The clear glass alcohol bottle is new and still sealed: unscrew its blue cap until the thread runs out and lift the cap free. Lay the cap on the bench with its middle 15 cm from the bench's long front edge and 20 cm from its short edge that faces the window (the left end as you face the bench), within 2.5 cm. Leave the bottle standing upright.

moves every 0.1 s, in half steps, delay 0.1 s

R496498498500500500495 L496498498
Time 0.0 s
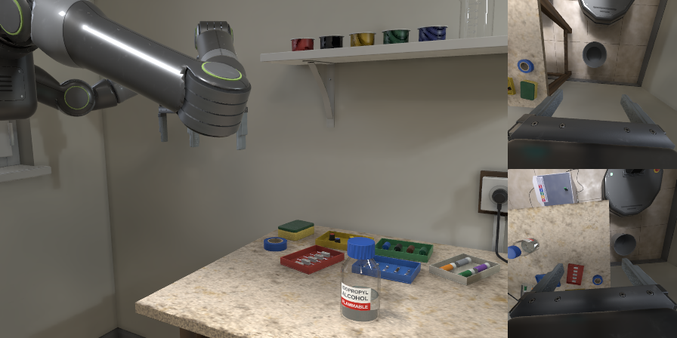C509 R478524487500600500416500554110e481498420 L443530582500600500416500554110e381496550

R506500492500502500500 L503508492496500496500
R521504484500508500490 L514522482488498489500
R541512471500512500500 L521536470481496485500
R560520459500516500492 L529544463476494479500
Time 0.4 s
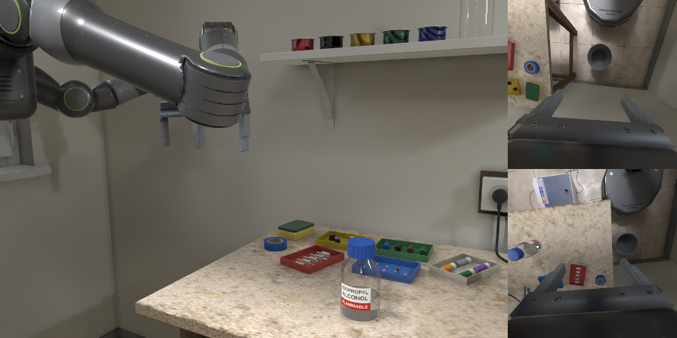C509 R483526484499600500419500558100e482491414 L447535579507599492415510552110e380498550

R574524450501518499500 L532544458473492476500
R578524446501518499495 L531538456472490477500
R580524445499518499500 L529534458470488479500
R582528445499518499495 L528530462471486480500
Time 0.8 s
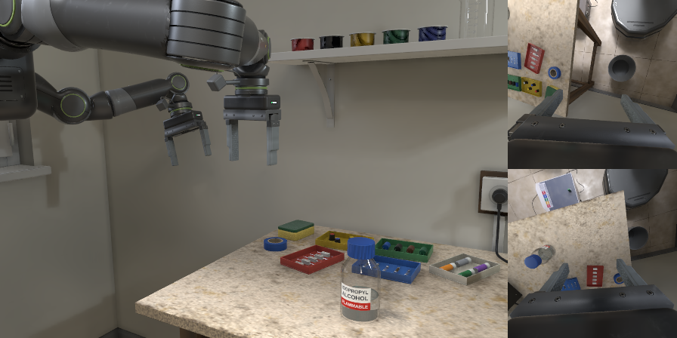C509 R501532473500600500428500569090e481473402 L455544570524593472416534541110e378503549

R581530446501518499500 L525524465471484480500
R580532445501518499495 L525520465470484481500
R580532445499518499500 L522516467471484483500
R577536448499518499500 L521512470473482484500
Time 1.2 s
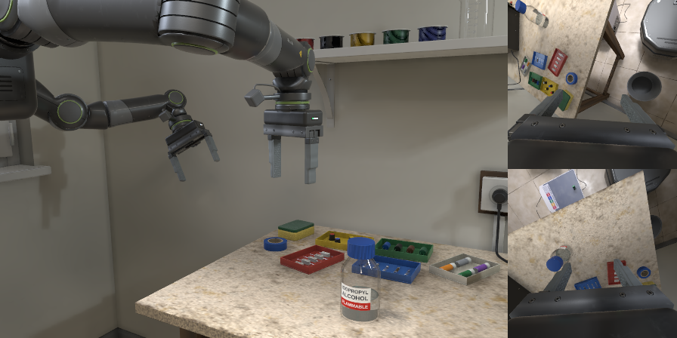C509 R519539461500600500438500578080e479472400 L461549562541580456418553521110e375507549

R575540449500518500500 L520510474471480486500
R574544450500518500500 L518508478470480487500
R568546456500518497500 L517508482472478487500
R556546463500518497500 L516506485472478490500
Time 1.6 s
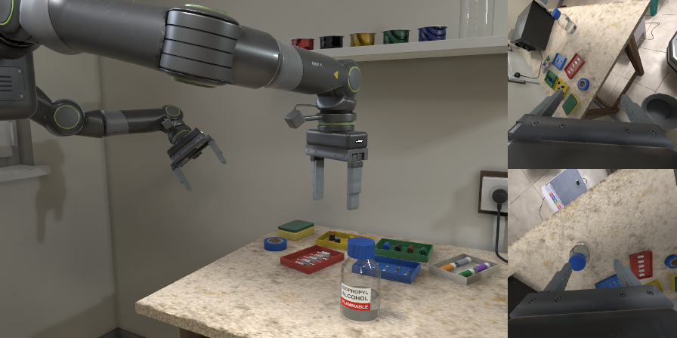C509 R537549450500600500449499586080e479484404 L466552558556565448422563495110e372510548

R538540474499516499500 L513502488475480490500
R521530484499512499500 L507502493479484492500
R507518493500508500500 L502502496488490495500
L497498497496496498500
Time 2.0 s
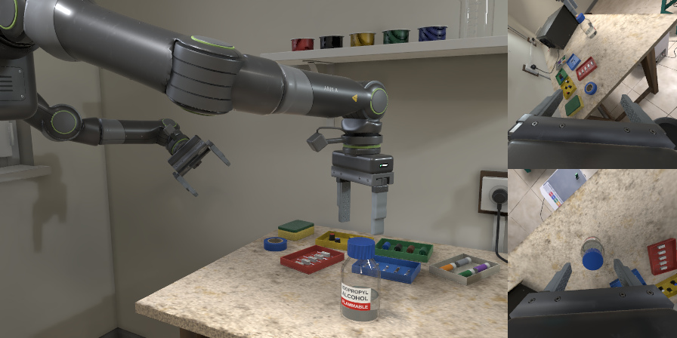C509 R543556445500600500458500591080e480490409 L469553556565553446427564476110e371513547

hold
L495496497500500500500
hold
hold
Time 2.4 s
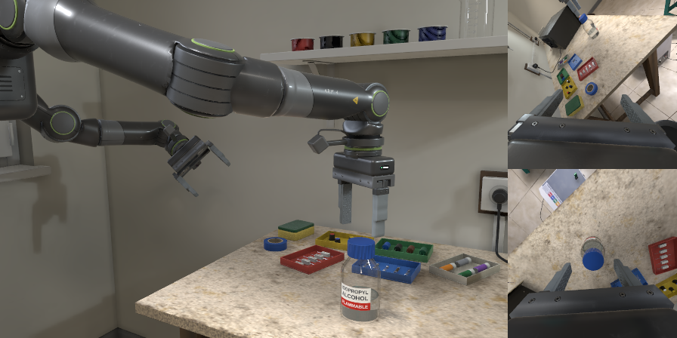C509 R543556445500600500458500591080e480491409 L469553556565553446427564475110e371513547

hold
hold
R494494500 L493496498
L492494497
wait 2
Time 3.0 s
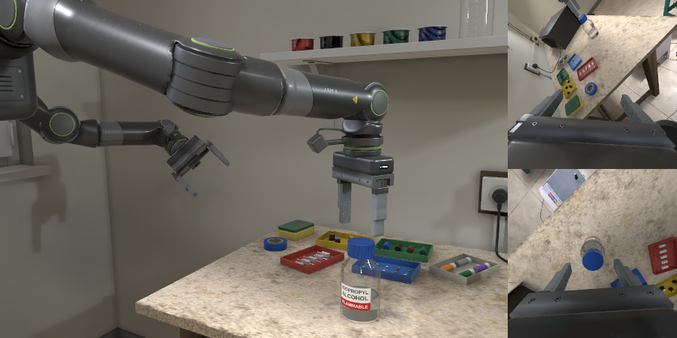C509 R543556445500600500458500591080e480490409 L468553556565553446427564475110e370514546

hold
R496510501
R497526503499500499484
R497536503
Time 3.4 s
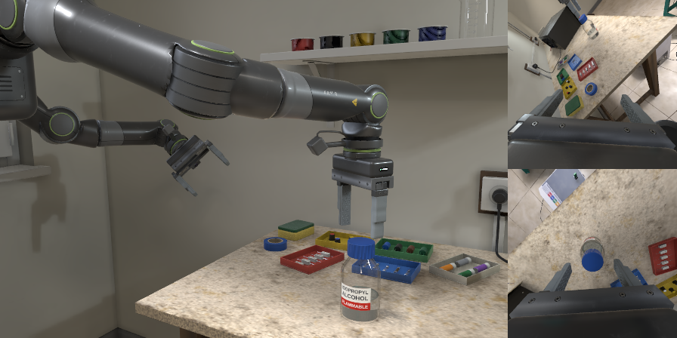C509 R543559446500600500458500591080e479493410 L468553556565553446427564475110e370514546

R497538503
R496530501
R496520498
R496508498
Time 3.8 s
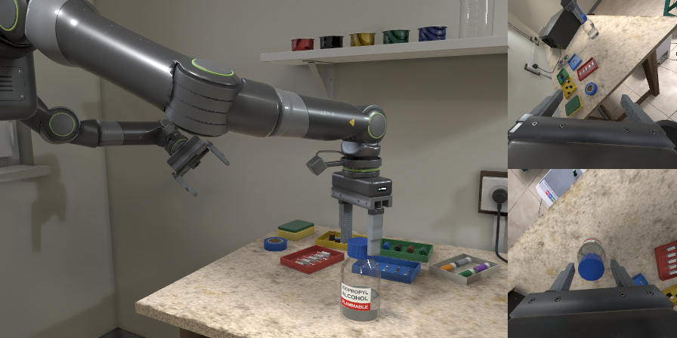C509 R543566446500600499458500591064e478498413 L468553556565553446427564475110e370514546

hold
hold
R497496500500500500460
R497496500500500500460
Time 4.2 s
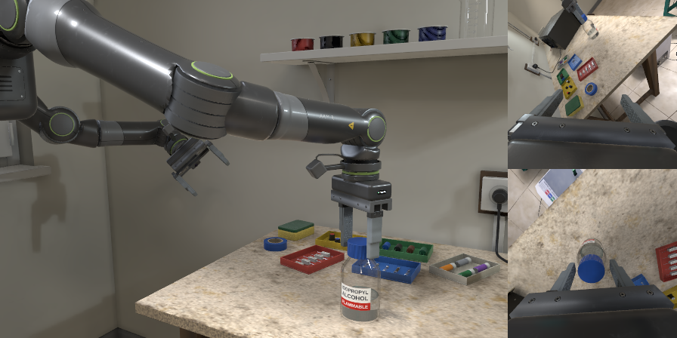C509 R543567446500600499458501591050e478498413 L468553556565553446427564475110e370514546

R497498500500500500460
R497498500501500499490
R496498498501500499490
R497498500500500500490
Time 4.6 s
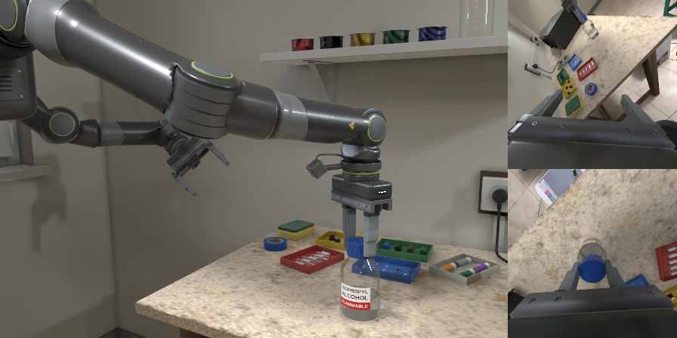C509 R543567446500600500458500591046e478498413 L468553556565553446427564475110e370514546

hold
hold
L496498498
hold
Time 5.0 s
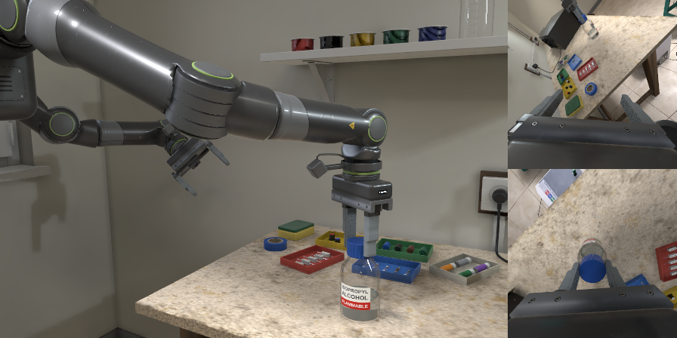C509 R543567446500600500458500591046e478498413 L468553556565553446427564475110e370514546

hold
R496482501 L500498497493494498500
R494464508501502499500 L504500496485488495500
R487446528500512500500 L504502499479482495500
